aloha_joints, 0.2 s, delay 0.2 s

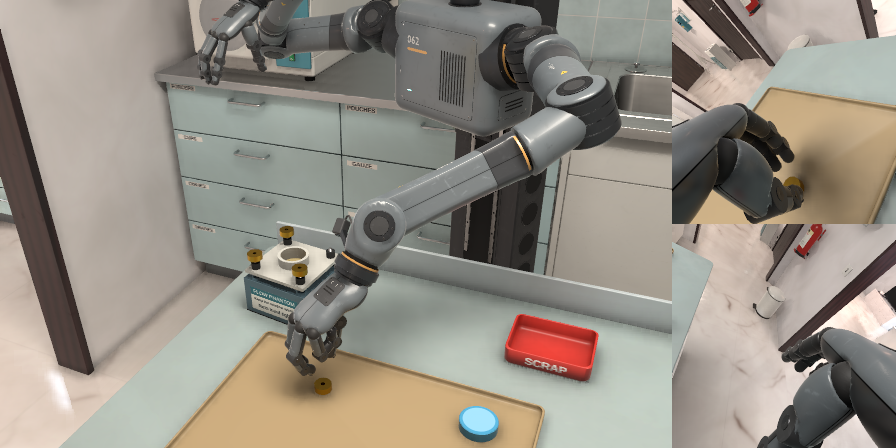R joints 39 70 -5 139 71 -104 58, 478 -224 1187, 1 0 -100, 100 0 1, 96, tips 17 -13 122, 29 106 123, 6 107 125, -18 107 121. L joints 70 70 -88 87 66 -36 46, 702 329 919, -1 0 -100, -100 4 1, 26, tips 18 -27 123, 26 -69 125, 6 -70 125, -14 -43 57. Torso joints 667. Base. Camera 1141 962 1570, -53 -70 -49, -78 62 -3
[1.223, 1.223, -1.532, 1.518, 1.146, -0.634, 0.811, 0.27, 0.018, -0.027, 0.123, 0.026, -0.069, 0.125, 0.006, -0.070, 0.125, -0.014, -0.043, 0.057, 0.674, 1.226, -0.088, 2.423, 1.231, -1.820, 1.012, 1.00, 0.017, -0.013, 0.122, 0.029, 0.106, 0.123, 0.006, 0.107, 0.125, -0.018, 0.107, 0.121, 0.667, 0.000, 0.000, 0.000]

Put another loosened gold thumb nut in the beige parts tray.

[1.279, 1.262, -1.324, 1.499, 1.870, -0.800, -0.321, 0.42, 0.017, -0.018, 0.123, 0.026, -0.075, 0.125, 0.006, -0.076, 0.125, -0.013, -0.040, 0.066, 0.682, 1.226, -0.086, 2.419, 1.237, -1.824, 1.011, 1.00, 0.017, -0.013, 0.122, 0.029, 0.106, 0.124, 0.006, 0.107, 0.125, -0.018, 0.107, 0.121, 0.664, 0.000, 0.000, 0.000]
